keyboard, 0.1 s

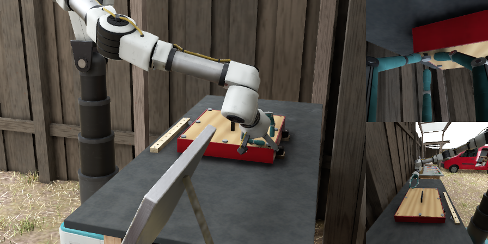R 261 444 1241, 42 57 71, -52 -49 70, 27, tips 0 -19 198, 18 10 200, -18 10 199. Base. Camera 521, 0 30 96, 100 0 0

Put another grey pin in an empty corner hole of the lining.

> r3 k5 j3 z8 thumb 0 -1 0
